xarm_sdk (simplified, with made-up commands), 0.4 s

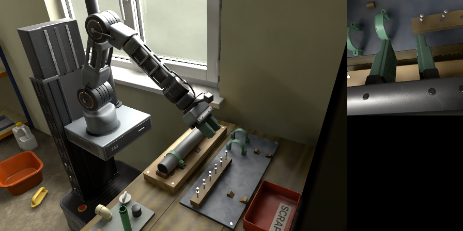R 592 76 100, 75 6 -66, 6 -100 -1, 30. Base. Camera 961 -568 612, -55 66 -51, 79 61 -7
arm.set_servo_cartesian([592.5, 75.7, 100.5, -178.8, -48.8, 2.7])
arm.set_gripper_position(268)
base.move(0.0, 0.0, 0.0)

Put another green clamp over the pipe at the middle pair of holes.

arm.set_servo_cartesian([625.2, 125.7, 93.8, -179.4, -51.5, 1.4])
